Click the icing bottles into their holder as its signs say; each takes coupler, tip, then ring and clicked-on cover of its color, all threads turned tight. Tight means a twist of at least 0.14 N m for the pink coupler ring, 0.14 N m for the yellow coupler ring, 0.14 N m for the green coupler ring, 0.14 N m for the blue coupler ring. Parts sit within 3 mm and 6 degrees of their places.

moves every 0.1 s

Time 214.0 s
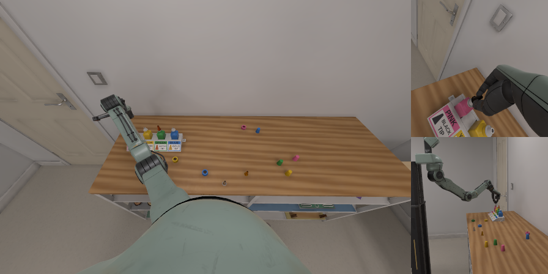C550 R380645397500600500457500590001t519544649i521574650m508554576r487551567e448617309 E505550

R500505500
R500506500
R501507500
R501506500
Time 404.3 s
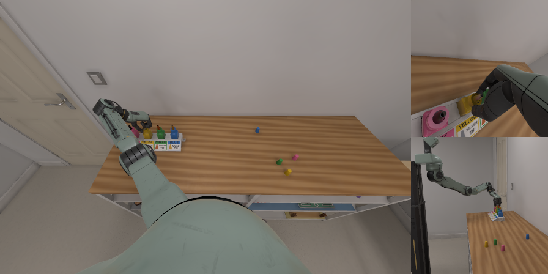C550 R403653398500600500577500564016t518531649i522579650m509554584r486551575e439603311 E505550

Rt501495500i499505500
Rt500496500i501505500
R500500500t493498500i507502500
Rt485504500i514497500
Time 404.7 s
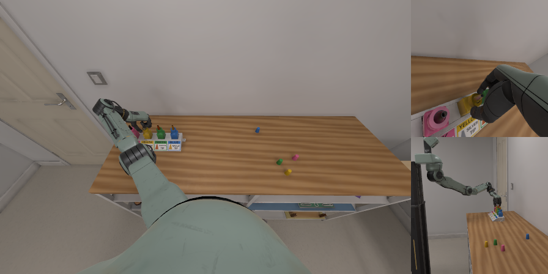C550 R403653398500600500577500564023t516526649i523584650m509554584r486551575e440603311 E505550

Rt481509500i517492500
Rt487511500i513490500
Rt496510499i505491499
Rt505510499i497490498
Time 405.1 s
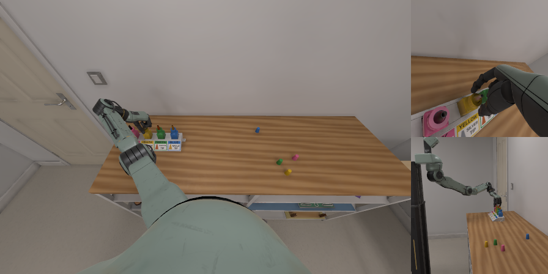C550 R403653398500600500577500564007t498537649i541573650m509554584r486551575e440603311 E505550

Rt508510500i493489498
Rt509505501i494492498
Ri494493498
Rt509503500i493494497
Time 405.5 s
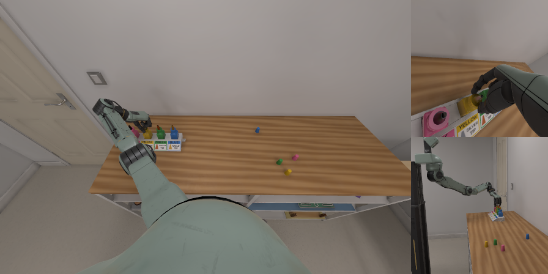C550 R403653398500600500577500564004t502540649i538572650m509554584r486551575e439603311 E505550

Rt510503499i492494497
Rt512503499i492494497
Rt513505498i492493497
Rt513506498i492493497
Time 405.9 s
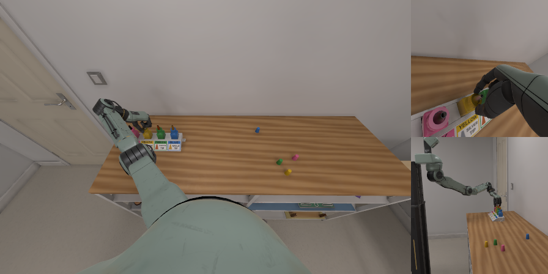C550 R403653398500600500577500564013t509534649i530577650m509554584r486551575e439603311 E505550

Rt512508498i492492497
Rt510509497
Rt504499500i496501500
Rt502496500i499504500
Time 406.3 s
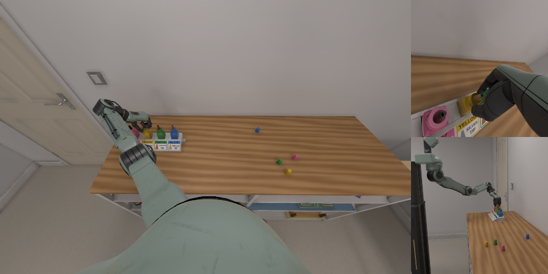C550 R403653398500600500577500564017t518531649i521580650m509554584r486551575e440603311 E505550

Rt501495500i500505500
R500500500t497497500i505503500
Rt488501500i511499500
Rt482507500i517493500
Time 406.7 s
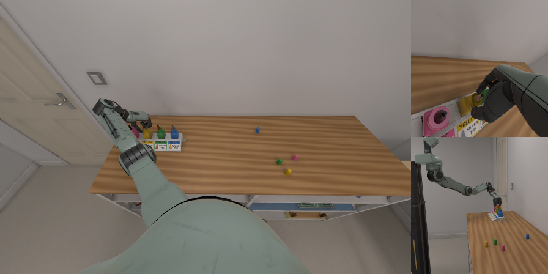C550 R403653398500600500577500564023t513527649i526583650m509554584r486551575e440603311 E505550

Rt483510500i516490500
Rt492510499i508491499
Rt501510500i499491499
Rt508511500i494490498
